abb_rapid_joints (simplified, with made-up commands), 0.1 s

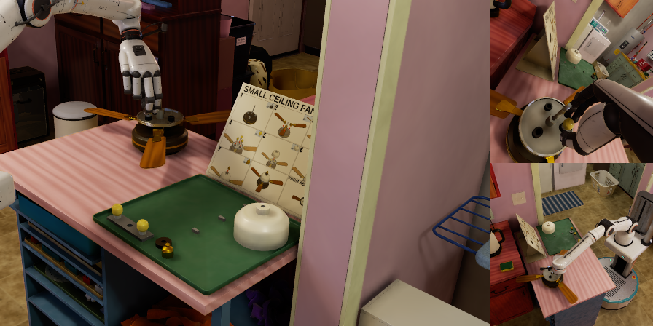R joints 2 57 49 -71 123 89, 709 -140 140, -1 -2 -100, -67 -75 2, 30, tips 21 41 177, 34 92 178, 9 92 178, -14 57 94, -30 55 85. Torso joints 564. Base. Camera -763 -1047 765, 84 33 -42, 39 -92 6
MoveAbsJ [1.8,56.8,49.2,-71.3,123.1,89.2], v10, fine, tool0;
g_MoveTo 29.6;
Set_thumb [20.8,41.0,176.9];
Set_index [33.8,92.0,178.2];
Set_middle [9.0,91.8,178.2];
Set_ring [-13.8,57.0,94.0];
Set_little [-30.1,55.2,84.8];
Set_torso [564.3];
Set_base [0.0,0.0,0.0];

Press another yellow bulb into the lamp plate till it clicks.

MoveAbsJ [1.8,56.7,49.4,-71.3,122.9,89.2], v10, fine, tool0;
Set_thumb [20.9,41.1,177.0];
Set_index [33.8,91.9,178.2];
Set_middle [9.0,91.7,178.2];
Set_ring [-13.9,56.9,94.0];
Set_little [-29.7,55.3,84.8];
Set_base [-0.1,0.0,0.0];
